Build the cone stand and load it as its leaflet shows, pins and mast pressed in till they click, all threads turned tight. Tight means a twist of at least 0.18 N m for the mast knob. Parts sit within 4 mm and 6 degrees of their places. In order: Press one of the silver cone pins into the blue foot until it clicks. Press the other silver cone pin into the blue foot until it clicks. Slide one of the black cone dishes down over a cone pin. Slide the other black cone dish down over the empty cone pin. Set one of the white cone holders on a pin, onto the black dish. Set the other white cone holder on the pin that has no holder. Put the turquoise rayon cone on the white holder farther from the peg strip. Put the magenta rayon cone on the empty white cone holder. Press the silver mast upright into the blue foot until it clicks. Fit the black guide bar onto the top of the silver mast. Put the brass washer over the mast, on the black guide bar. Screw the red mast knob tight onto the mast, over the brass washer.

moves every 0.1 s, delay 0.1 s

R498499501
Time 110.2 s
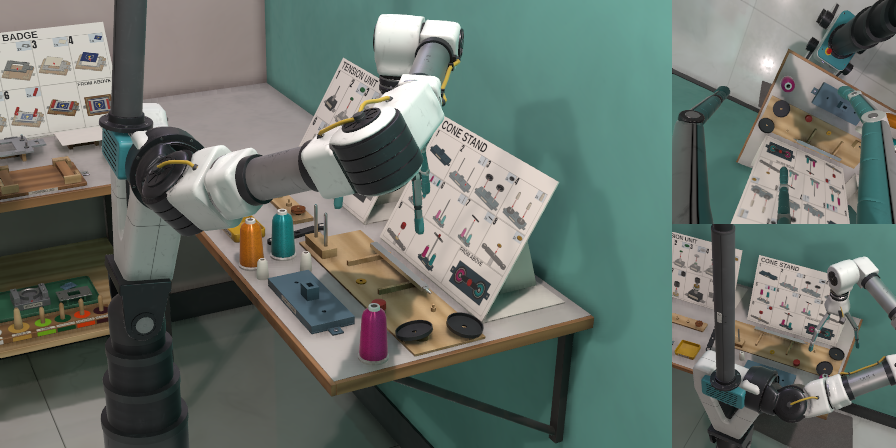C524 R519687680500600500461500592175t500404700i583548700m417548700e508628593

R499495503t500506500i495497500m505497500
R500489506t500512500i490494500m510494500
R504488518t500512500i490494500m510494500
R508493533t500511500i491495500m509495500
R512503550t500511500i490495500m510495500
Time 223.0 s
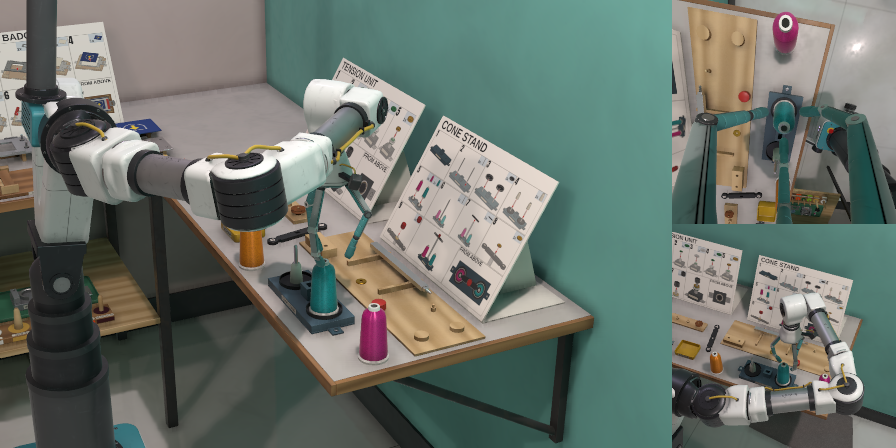C524 R492721703500600500400500492055t500466699i529517699m471517700e462654619

R538503441e476507475
R536508444
R531513451
R523515464
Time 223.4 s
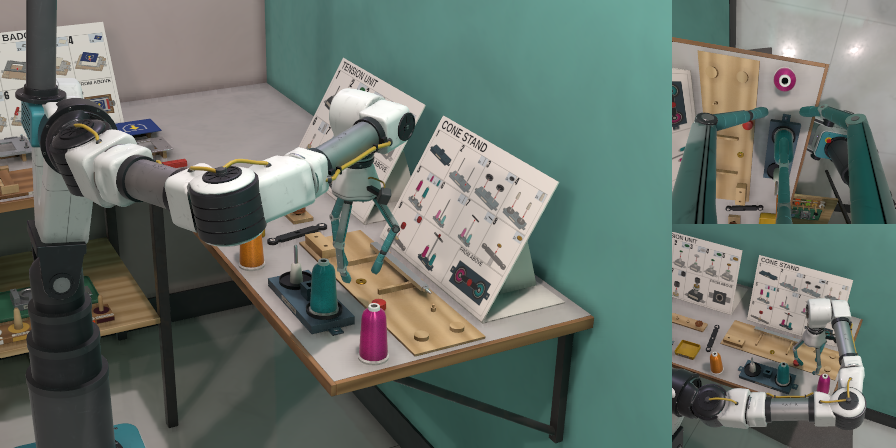C524 R504721685500600501400500492055t500466699i529517699m471517700e454657612

R514515476
R507510488
hold
R500501499
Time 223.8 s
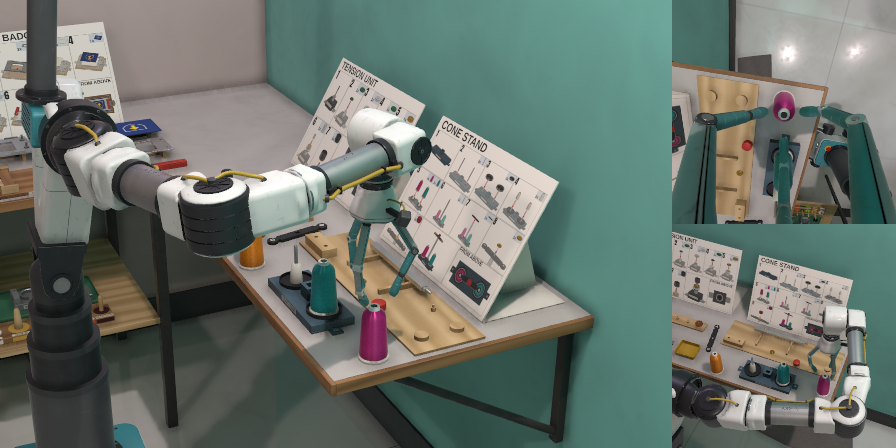C524 R511726675500600500400500492055t500466699i529517699m471517700e451659609

hold
hold
hold
hold
R498505501
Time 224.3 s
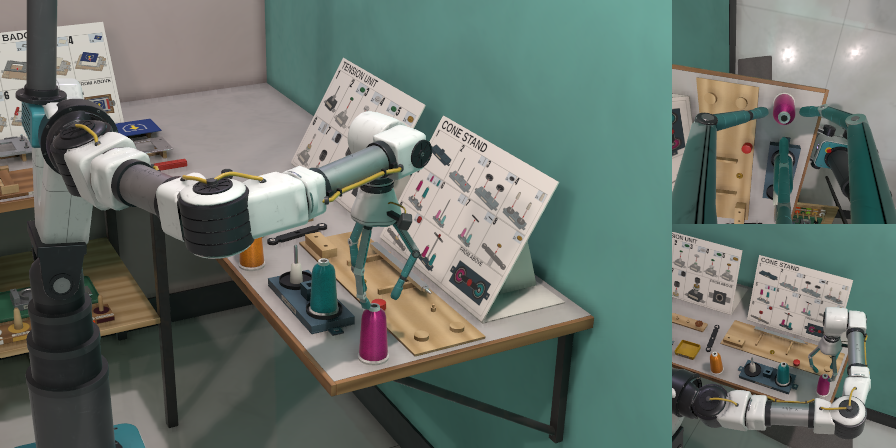C524 R511727674500600500400500492055t500466699i529517699m471517700e451659609

R498513501
R498524501
R498532501
R498532501
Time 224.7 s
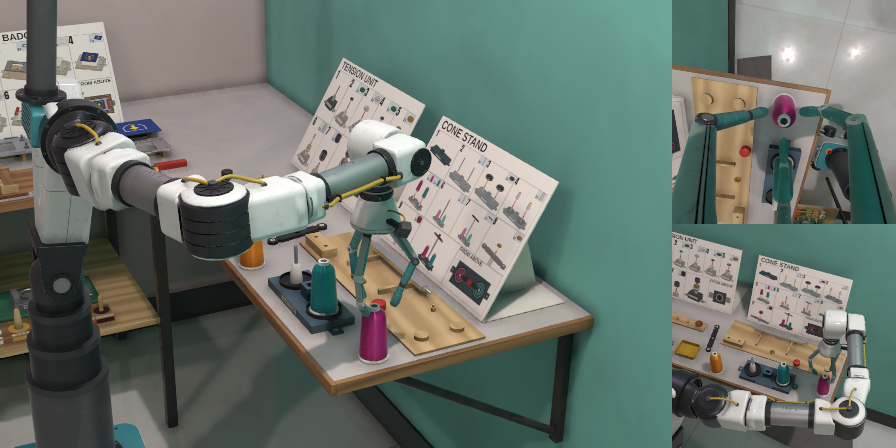C524 R511732675500600500400500492055t500466699i529517699m471517700e451660609

R498526501
R498515501
R498507501
hold
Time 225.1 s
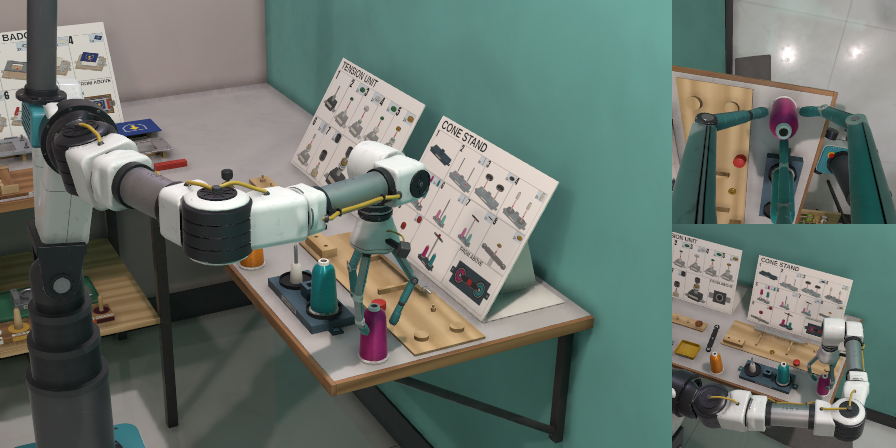C524 R511740675500600500400500492055t500466699i529517699m471517700e451662609

hold
hold
Rt500502500i498499500m502499500
Rt500507500i493496500m507496500
Rt500502500i499500500m501499500
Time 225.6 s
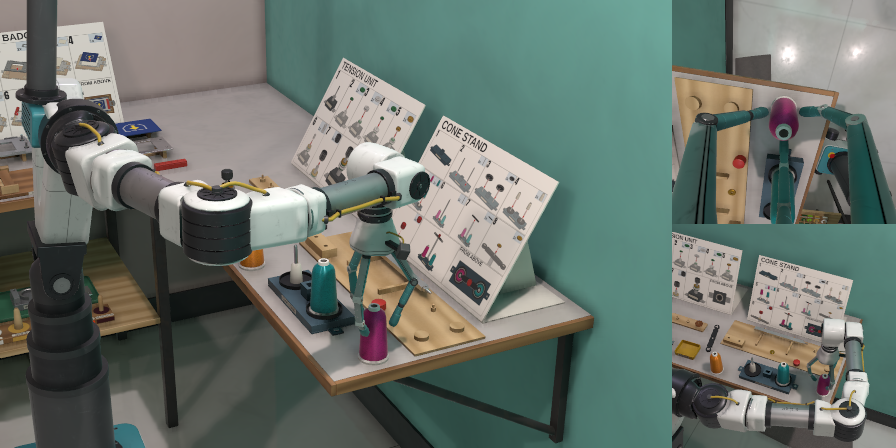C524 R511740675500600500400500492052t500467699i528516699m472516700e451662609

Rt500504500i494497499m507496499
Rt500508498i489494497m511494497
hold
Rt500508499i490494498m509495498
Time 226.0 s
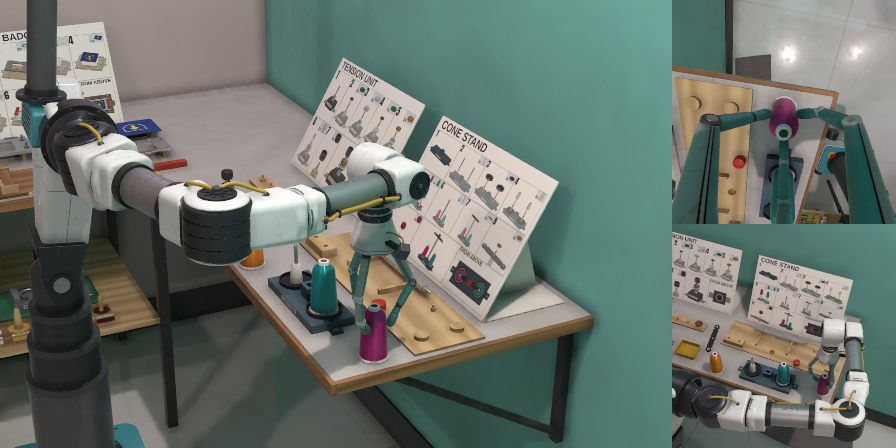C524 R511740675500600500400500492041t500472699i524514699m477513699e451662609

Rt500507499
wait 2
R499490500
R498479501
R497461503
R495445507
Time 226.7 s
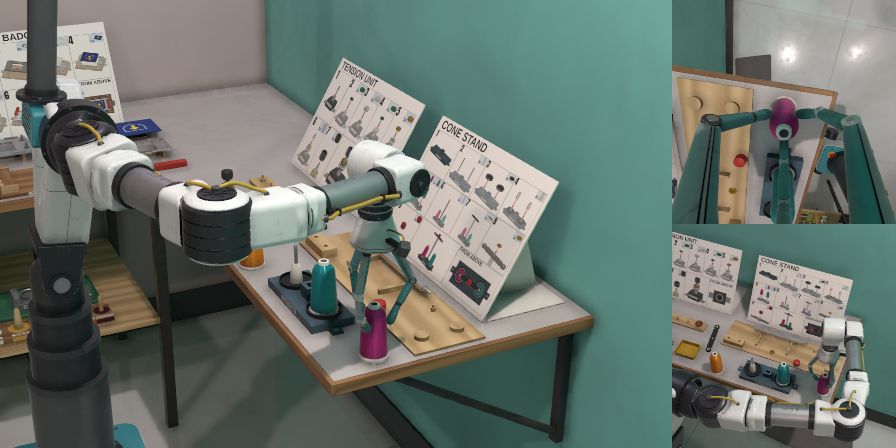C524 R511739675500600500400500492041t500472699i523514699m477513699e451662608

R491434515e506484506
R485430524e509481509
R477435538e514479515
R470446550e519479521
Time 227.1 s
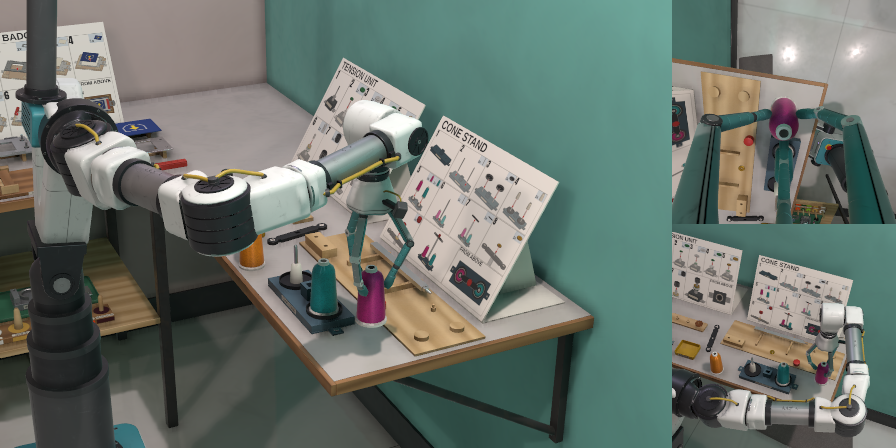C524 R509720678500600500400500492041t500472699i523514699m477513699e452658610

R465462560e523481525
R460477567e526482531
R458488570e527483534
R457493572
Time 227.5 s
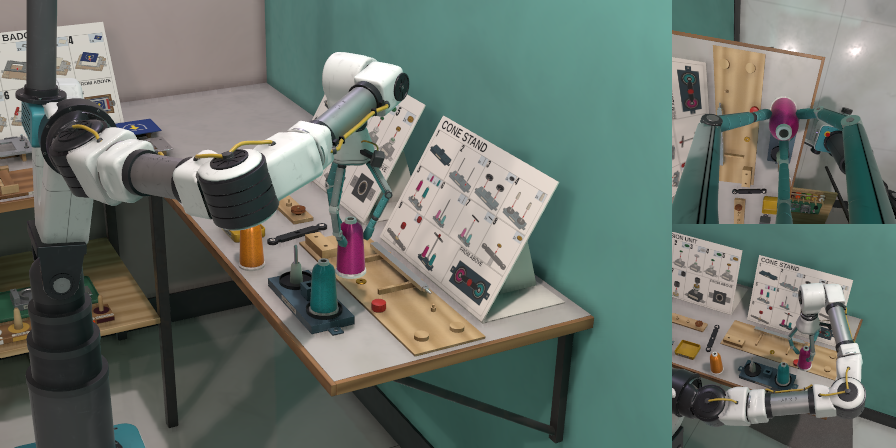C524 R499706696501600500400501492041t500472699i523514699m477513699e460651618

R457497572
R457501572
R458506570e527488550
R461513565e524490550
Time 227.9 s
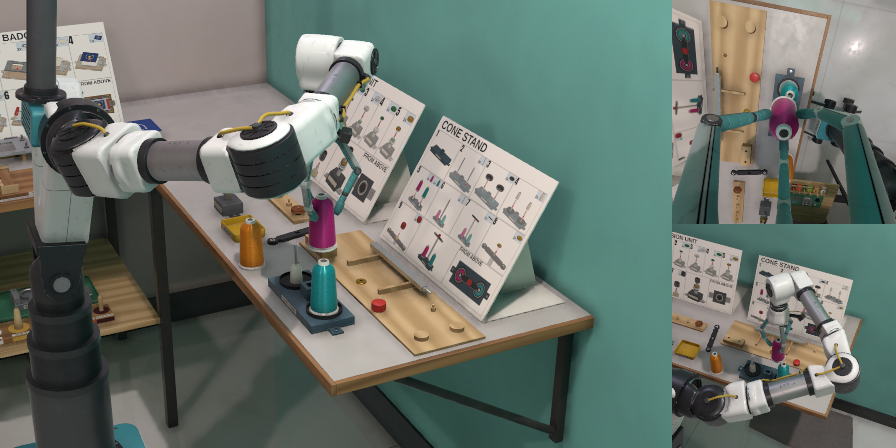C524 R486705719501600499400501492041t500472699i523514699m477513699e470645633

R469524551
R478534535
R487549519
R494558508
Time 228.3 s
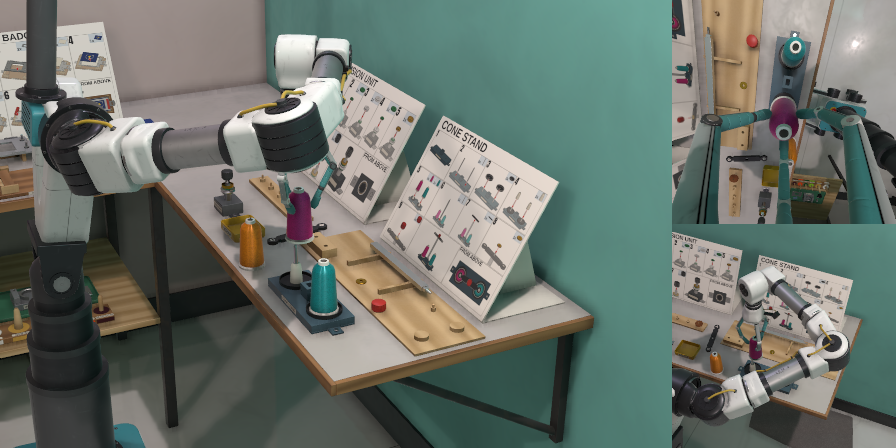C524 R475712737500600499400500492041t500472699i523514699m477513699e477643649

R497556503
R498547501
R498533500
R498521500
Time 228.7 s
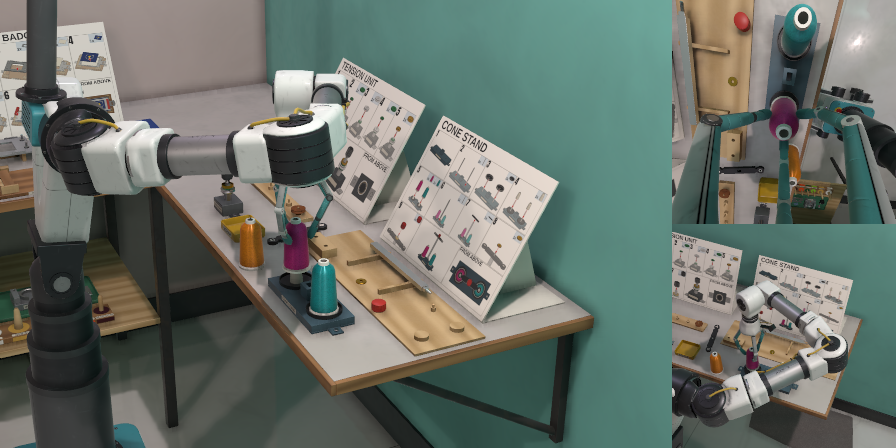C524 R474729739500600500400500492041t500472699i523514699m477513699e479651651

R499511500
R499504501
hold
hold
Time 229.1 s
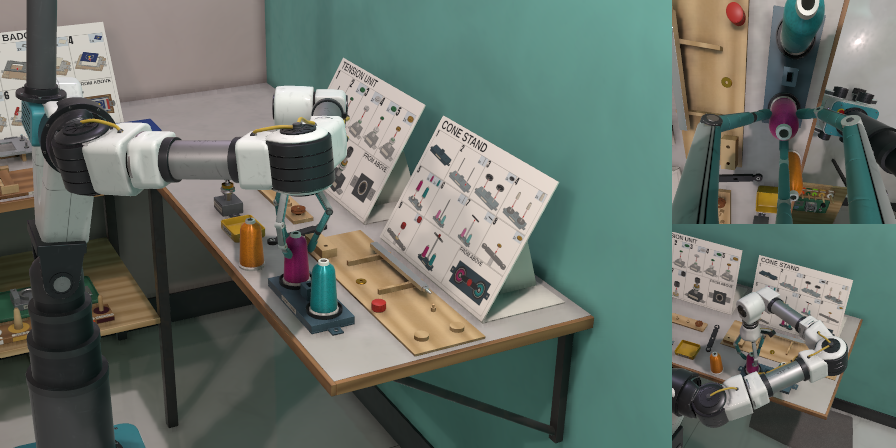C524 R474735739500600500400500492041t500472699i523514699m477513699e480654651

Rt500505499i493495498m507496498
R498498500t500502500i497498500m502499500
R498497500t500499500i501500500m499500500
R498495500t500499500i501501500m499501500
R499489501t500498500i502501500m498501500e498493496
R499481501t500498500i502501500m498501500
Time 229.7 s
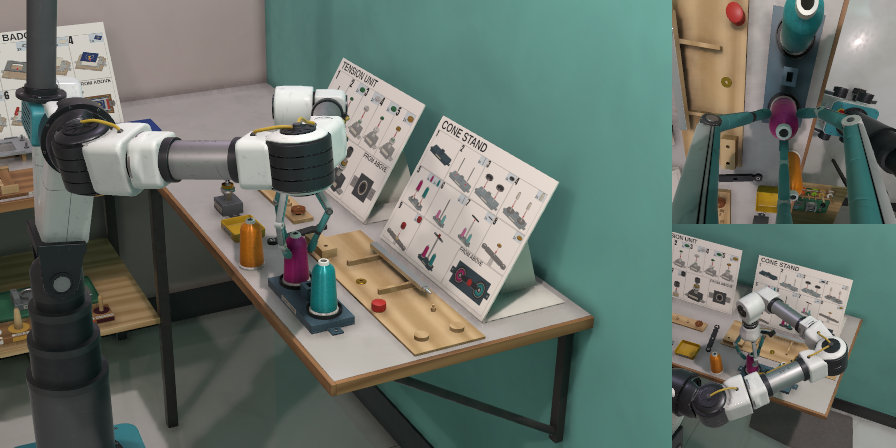C524 R474735739500600500400500492044t500471699i525514699m476514699e480654651

R500470501t500496500i504502500m495503500
R504464502500499500500i504502500
R516467504500497500500
R530476507500494500500t500499500
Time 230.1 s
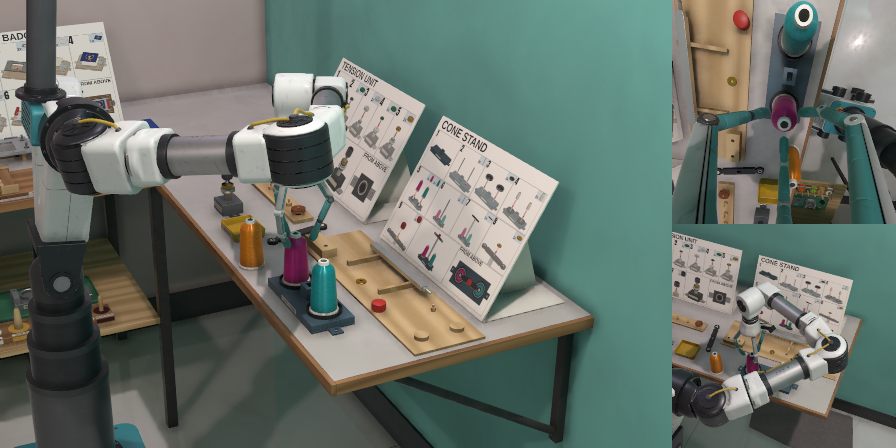C524 R474727739500600500400500491053t500467699i528516699m472516699e479650650

R546492511500491500500
R559505515500488500500
R567516516500487500500e509511522
R569523517500486499500e509512524
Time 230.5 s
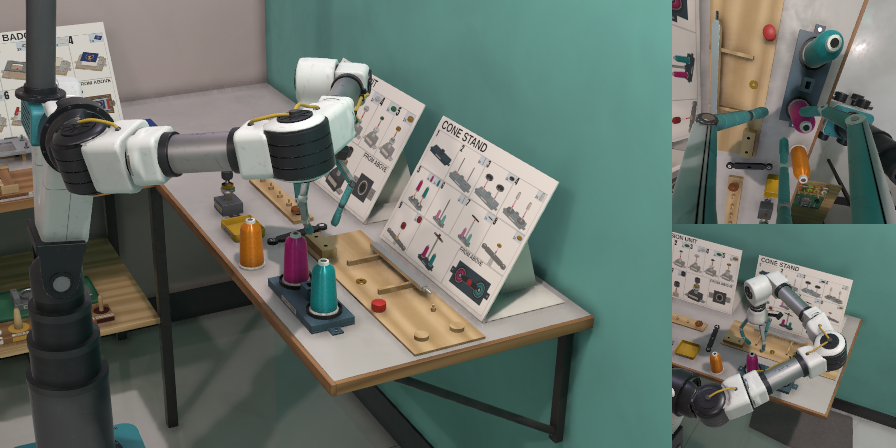C524 R487723742499600500401500483055t500466699i530517699m471517699e480649653

R570527516500486499500
R568531516500486498500
R562533514500487498500
R554535513500488498500
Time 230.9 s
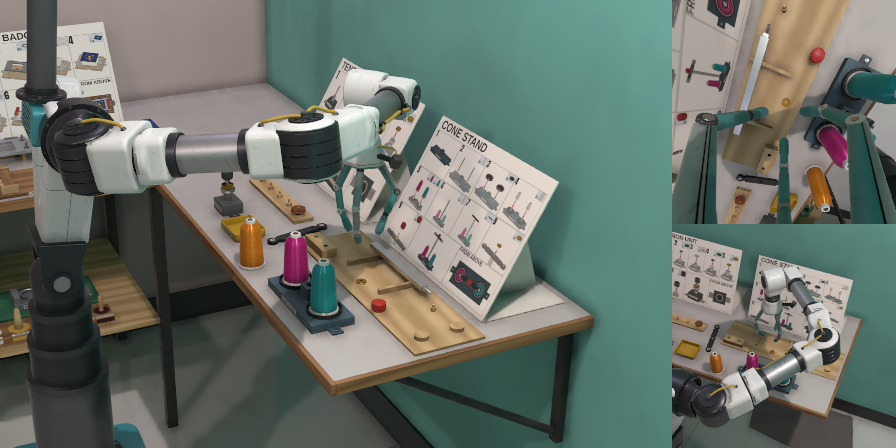C524 R509731747499600500405499468055t500466699i530517699m471517699e483653663

R539531509501491498500
R525526506501494499500
R512517503
hold
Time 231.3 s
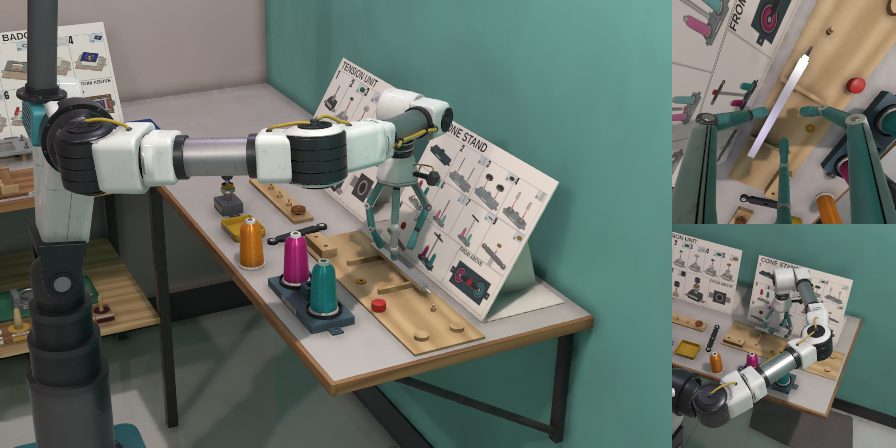C524 R524740751499600500409499458055t500466699i530517699m471517699e485660671

hold
R499499500500500499500
hold
hold
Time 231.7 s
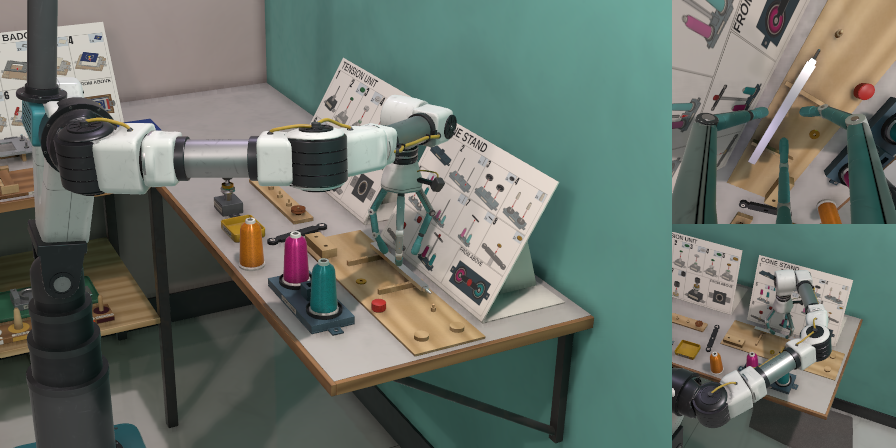C524 R526744751499600500410500456055t500466699i530517699m471517699e485661672

hold
R499507501t500505500i496498500m504498500
R500516501
R500523500t500505500i496498500m504497500
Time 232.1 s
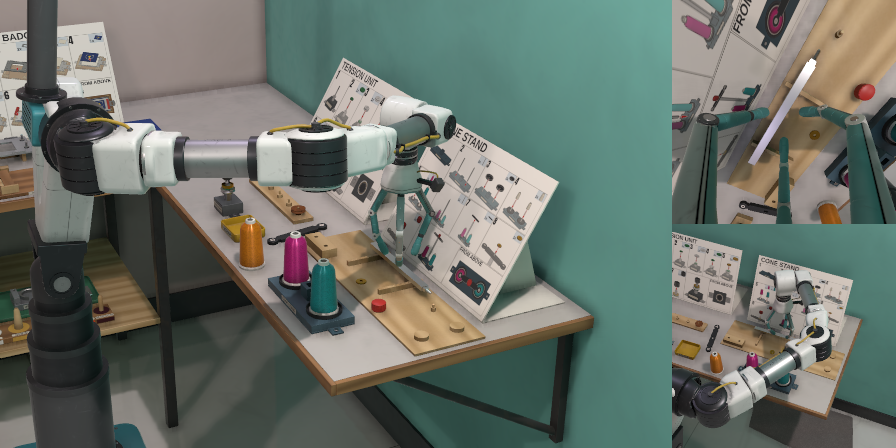C524 R526744751500600500410500456053t500467699i529517699m471517699e485661672

R500523500499500499500t500504500i496498500m504497500
R499516500t500504500i496497500m504498500
Rt500502500i497498500
R499502500t500506499i492495498m508496498
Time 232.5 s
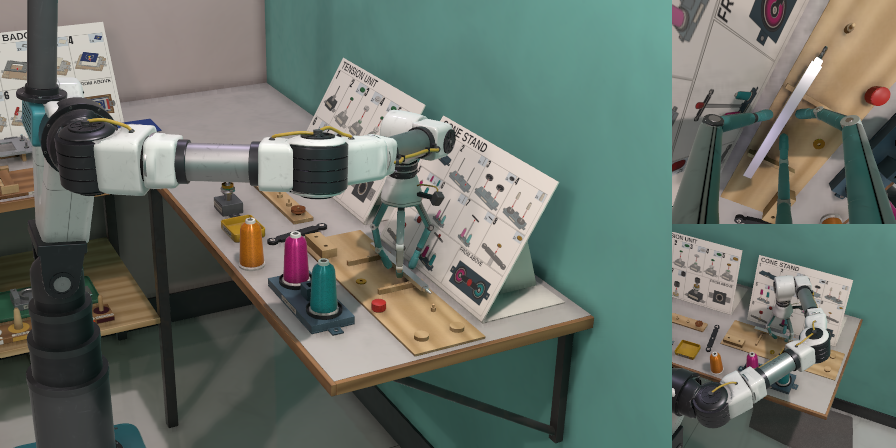C524 R526751751500600500410500456039t500474699i523513699m477513699e485664673

Rt500501500i498499500m502499500
Ri501501501m499500501
Ri503502501
Rm498501500
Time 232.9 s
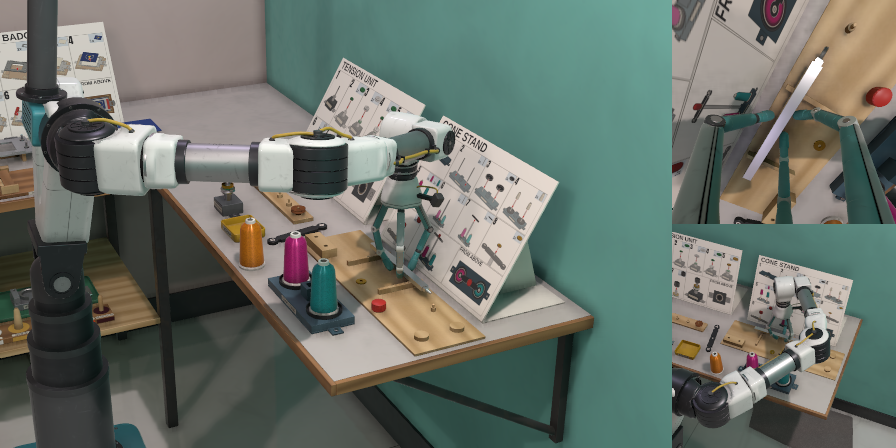C524 R526752751501600500410500456034t500476699i521512700m480512700e485665673

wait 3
Rt500505500i495497500m505497500
Rt500510500i491495500m509495500
Rt500503499i495497499m505498499
Rt500500501i499499500m501500500
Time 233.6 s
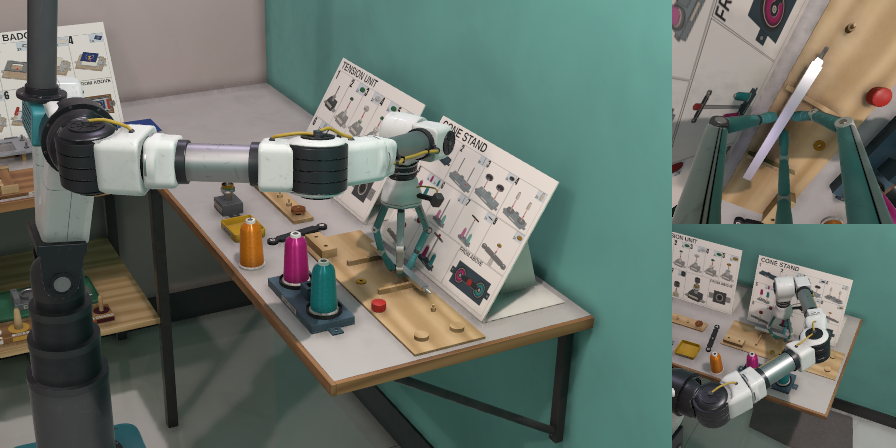C524 R526752751501600500410500456022t500482699i515509700m485509699e485665673

Rt500499500m503498500
Rt500505499i495497499m505497499
Rt500508497i491494497m508494497
Rm507495497
Rt500507498
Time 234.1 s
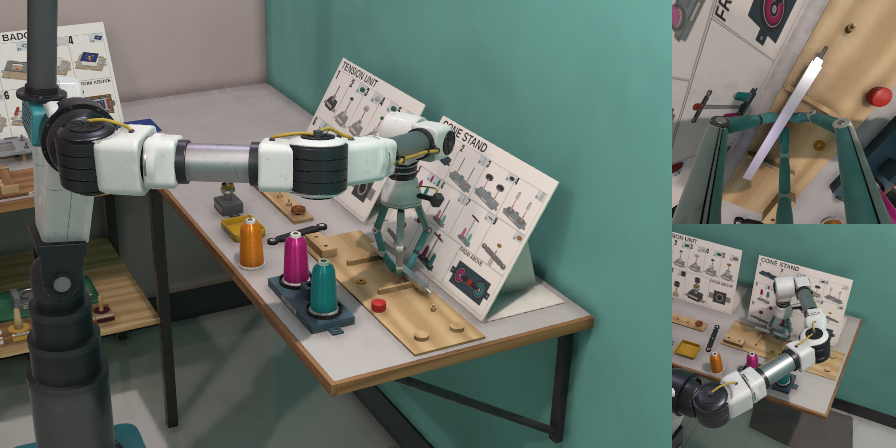C524 R526752751501600500410500456017t500482699i512508699m489508699e485665673

Ri497495499m504495499
Rm502495499
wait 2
R498496500
R499492500e499498500
R499484501i498494498m502494498e497493500
